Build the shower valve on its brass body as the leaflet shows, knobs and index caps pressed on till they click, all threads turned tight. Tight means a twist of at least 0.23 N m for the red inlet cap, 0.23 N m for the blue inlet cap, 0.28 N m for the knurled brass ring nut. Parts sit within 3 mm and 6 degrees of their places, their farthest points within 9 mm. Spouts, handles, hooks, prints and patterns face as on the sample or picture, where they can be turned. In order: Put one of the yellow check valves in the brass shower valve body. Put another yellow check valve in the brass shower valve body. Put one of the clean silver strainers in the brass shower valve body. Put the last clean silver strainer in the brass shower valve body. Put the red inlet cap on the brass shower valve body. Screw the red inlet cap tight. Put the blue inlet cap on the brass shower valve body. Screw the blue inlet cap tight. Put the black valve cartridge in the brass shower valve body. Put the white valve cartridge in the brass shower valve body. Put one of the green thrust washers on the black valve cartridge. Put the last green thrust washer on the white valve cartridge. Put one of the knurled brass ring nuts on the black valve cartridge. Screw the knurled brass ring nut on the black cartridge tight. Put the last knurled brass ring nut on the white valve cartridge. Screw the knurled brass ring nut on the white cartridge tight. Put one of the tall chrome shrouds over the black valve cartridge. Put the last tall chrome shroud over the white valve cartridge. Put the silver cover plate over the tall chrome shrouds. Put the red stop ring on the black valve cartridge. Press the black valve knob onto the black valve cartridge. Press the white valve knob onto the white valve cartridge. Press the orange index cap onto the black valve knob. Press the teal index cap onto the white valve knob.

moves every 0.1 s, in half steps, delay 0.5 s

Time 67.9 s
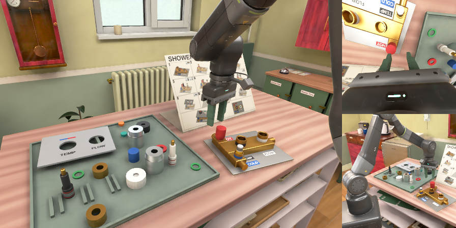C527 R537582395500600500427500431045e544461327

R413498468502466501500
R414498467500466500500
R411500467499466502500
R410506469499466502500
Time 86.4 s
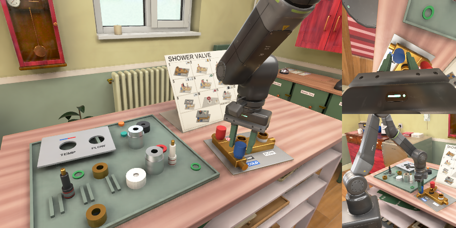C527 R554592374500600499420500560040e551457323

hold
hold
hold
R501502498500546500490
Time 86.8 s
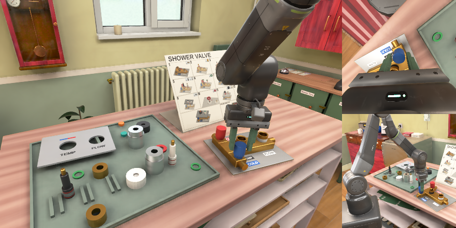C527 R554592374500600499400500505040e551457323

R501502498500592500500
R499502497500610500500
R499500497500610500500
R499500497500612500500
R499500497500612500500
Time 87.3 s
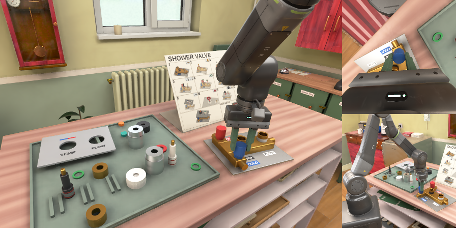C527 R554592374500600499400500508032e551457323

R499500497500612500500
R499500497500612500500
R498500499500610500500
R500500500500610500500
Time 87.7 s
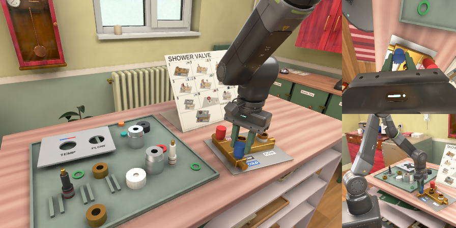C527 R554592374500600500437500577032e551457323

R500500500500612500500
R500500500500612500500
R500500500500612500500
R500500500500612500500
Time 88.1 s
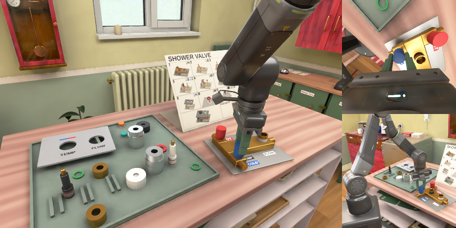C527 R554592374499600500514500599032e551457323

R500500500500610500500
R500500500500610500500
R500500500500612500500
R502500501500612500500
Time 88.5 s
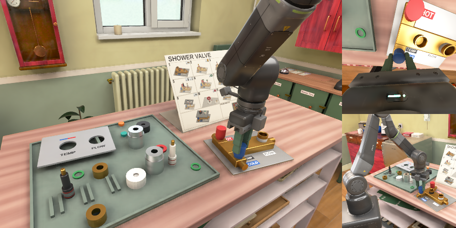C527 R554592373500600500582500557032e551457323

R502500501500612500500
R502498501500612500500
R502498501500612500500
R503498499500610500500
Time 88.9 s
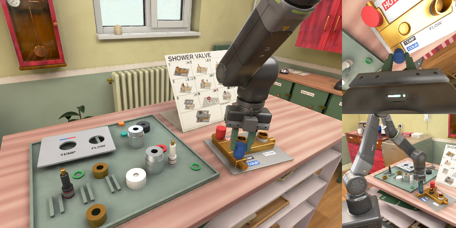C527 R554592373500600501598500479032e551457323

R503498499500610500500
R503498499500612500500
R503498499500612500500
R503498499500612500500
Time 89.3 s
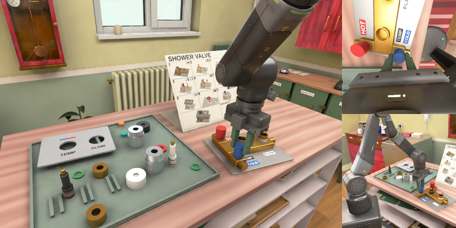C527 R554592373501600500550500414032e550457323

R503498499500612500500
R501498498500604500510
R501498498500566500508
hold
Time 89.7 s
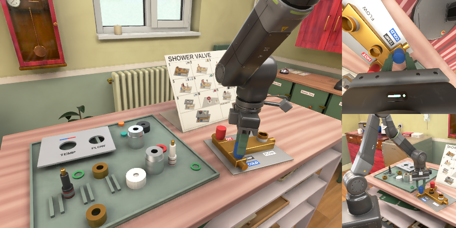C527 R554592374501600500481500402032e550457323

R502498497500504500500
R501502498500492500500
R501502498500454500500
R501502498500414500500
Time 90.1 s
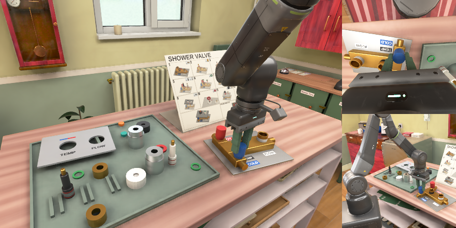C527 R554593374500600499413500451032e551457323

R501500498502394501500
R501500498502390501500
R501502498500390500500
R499502497500390500500
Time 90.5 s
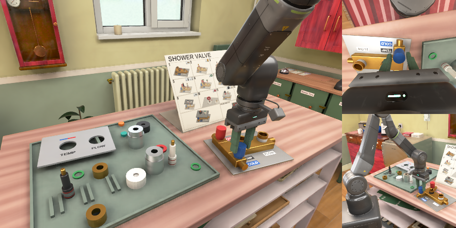C527 R554592374500600499414500449040e551457323

R499502497500390500500
R501500498500390500500
R501500498500390500500
R501502498500390500500
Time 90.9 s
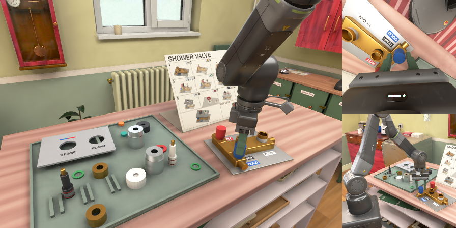C527 R554592374500600500473500404040e551457323

R501502498500390500500
R501502498500390500500
R499500497500390500500
R499500497500390500500
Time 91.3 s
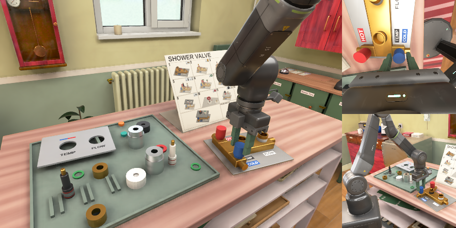C527 R554592374500600500552500415040e551457323

R501500498500390500500
R500502500500390500500
R500502500500390500500
R501502498500398500484
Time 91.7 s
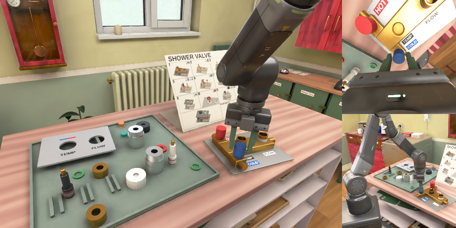C527 R554592374500600500598500479040e551457323

R501502498500436500500
R501504498502476501500
hold
hold
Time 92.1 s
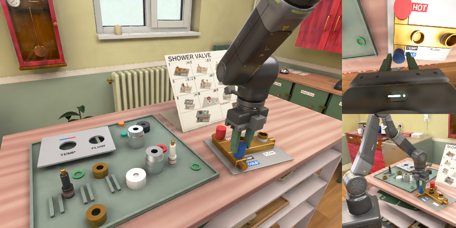C527 R554592374500600500582500557040e551457323

hold
R500504500501500498490
hold
hold
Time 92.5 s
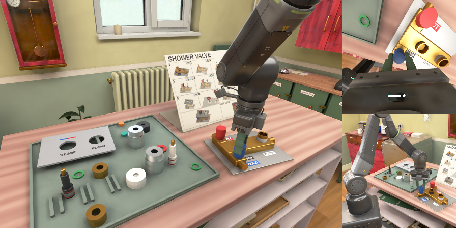C527 R554592374499600500554501584032e551457323

R500504500501544498500
R500504500501588498500
R500504500501606498500
R500504500501606498500
R501504498501606498500
R501504498501608498500
R501504498501608498500
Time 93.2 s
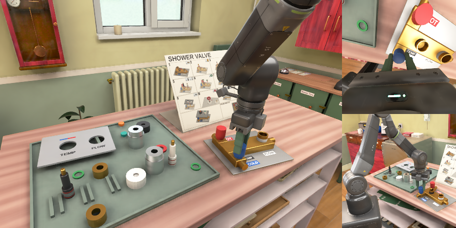C527 R554592374499600500570501571032e551457323

R501502498498608499500
R501502498498608499500
R501502498498606499500
R501502498498604499500
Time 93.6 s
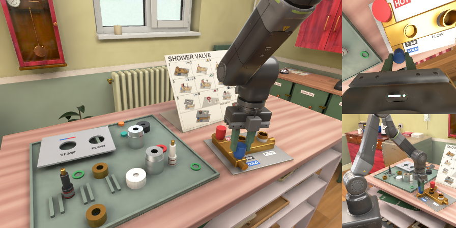C527 R554592374499600500600501502032e551457323

R501502498498604499500
R501502498498606499500
R501502498498602499500
R501506498498578499500
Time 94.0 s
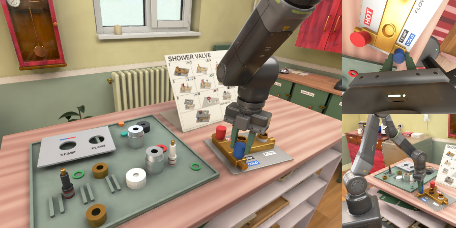C527 R554592374499600501572501431032e551457323

R501508498498554499500
R501508498498538499500
R501508498497532501500
R501508498499524502500
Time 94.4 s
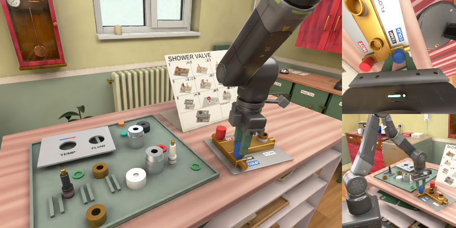C527 R554592374500600501503501400032e551457323

R501508498500516500500
R501508498500510500500
hold
hold
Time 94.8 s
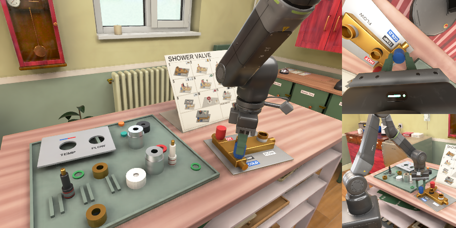C527 R554592374501600501466501406032e550457323

R501504498
R501502498500502500510
R501500498500502500509
hold
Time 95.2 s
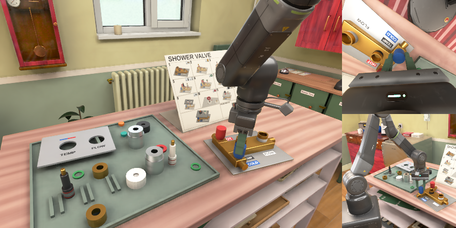C527 R554592374500600500458500409032e551457323

hold
R501496498
R501478498
R495458497
R467450488500496500500
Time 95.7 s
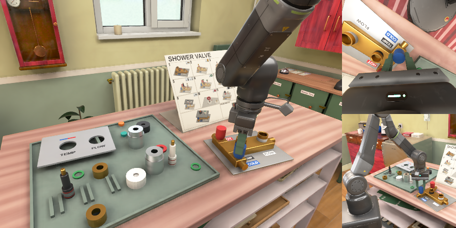C527 R554592374501600500457500410032e551457323

R435456478500490500488
R409470471500488500500
R397484467500490500500
R392494467499490502500
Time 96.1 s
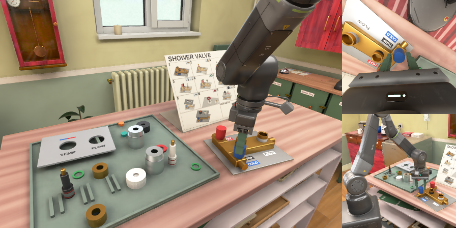C527 R554590374501600500456500410041e551456321

R391496466499490502500
R391496466499490502500
R391496466499490502500
R392498464499490502500
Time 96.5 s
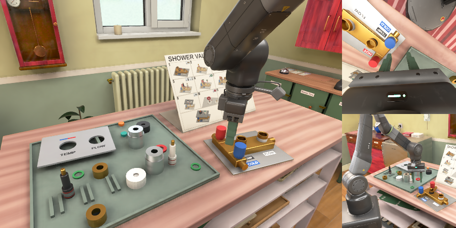C527 R542581370501600500461501408041e548452311

R391498466501490503500
R391496466501490503500
R392496464500490500500
R392496464500490500500
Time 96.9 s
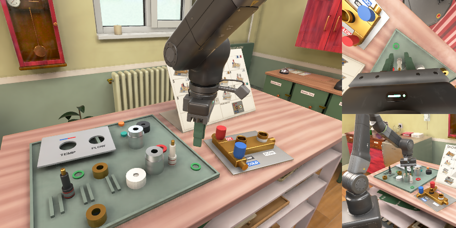C527 R518579363501600500468500405029e540452306

R392496467499490502500
R392496467499490502500
R392496467499488502500
R393498465499488502500
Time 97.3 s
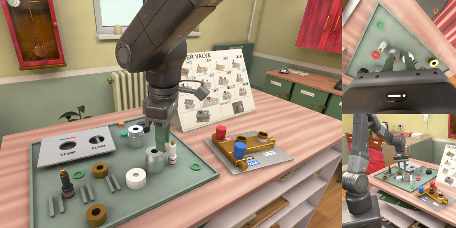C527 R495578356500600500475500403029e530453302

R395500466499490502500
R409506471501490503500
R429510477502490501500
R454516486500492500500
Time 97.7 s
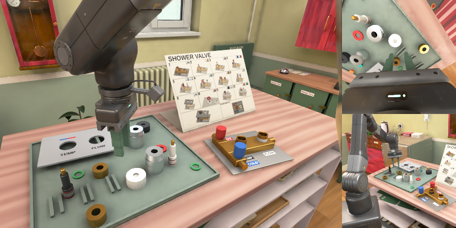C527 R471577349501600500483500402029e519457300

R474520492499494502500
R491514496
hold
hold
